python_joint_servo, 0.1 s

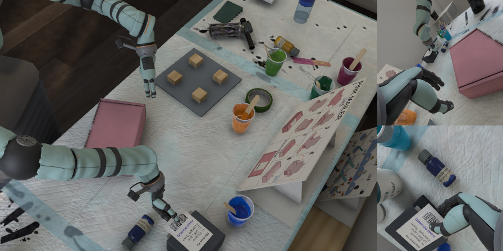R joints 87 34 -107 56 -129 60 75, 686 -260 75, 80 -50 -34, -29 18 -94, 17, tips 13 24 104, 18 55 105, 4 53 105. L joints 46 43 -32 96 95 -79 -2, 524 131 131, 3 -6 -100, -43 90 -7, 37, tips 12 -14 105, 18 -63 105, 3 -64 105. Torso joints 247. Base. Camera 740 -642 1089, -6 57 -82, 98 17 5
right.servo_j([1.511, 0.589, -1.862, 0.974, -2.243, 1.044, 1.314])
right.gripper.move(0.017)
right.move_thumb(0.013, 0.024, 0.104)
right.move_index(0.018, 0.055, 0.105)
right.move_middle(0.004, 0.053, 0.105)
left.servo_j([0.798, 0.748, -0.555, 1.671, 1.666, -1.375, -0.031])
left.gripper.move(0.037)
left.move_thumb(0.012, -0.014, 0.105)
left.move_index(0.018, -0.063, 0.105)
left.move_middle(0.003, -0.064, 0.105)
torso.move(0.247)
base.move(0.000, 0.000, 0.000)

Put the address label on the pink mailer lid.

right.gripper.move(0.010)
right.move_thumb(0.013, 0.026, 0.104)
right.move_index(0.018, 0.049, 0.105)
right.move_middle(0.004, 0.049, 0.105)
left.move_thumb(0.012, -0.015, 0.105)
